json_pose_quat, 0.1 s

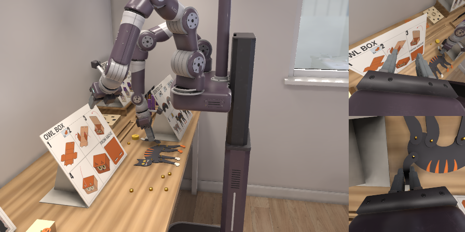R 278 -58 835, -27 -4 -96, -15 99 0, 17. L 371 327 1133, 54 -51 -67, -69 -72 1, 50. Base. Camera -105 1376 1478, 17 -93 -33, -98 -18 0
{"right": {"position": [0.278, -0.058, 0.835], "rotation": [0.139, 0.075, -0.987, 0.012], "gripper": 0.017}, "left": {"position": [0.371, 0.327, 1.133], "rotation": [0.153, 0.849, -0.339, 0.376], "gripper": 0.050}, "base": [0.000, 0.000, 0.000]}

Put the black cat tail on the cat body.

{"right": {"position": [0.275, -0.057, 0.831], "gripper": 0.000}}
